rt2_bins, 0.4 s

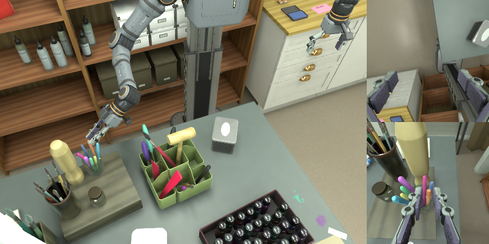R 488 -584 256, 30 -75 -59, -95 -31 -9, 21. L 403 337 481, 0 0 -100, 0 -100 0, 106. Camera 1224 -353 1240, -60 11 -79, 18 98 0

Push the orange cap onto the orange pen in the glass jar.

0 138 113 135 159 143 162 205 128 128 128 128 128 128 0
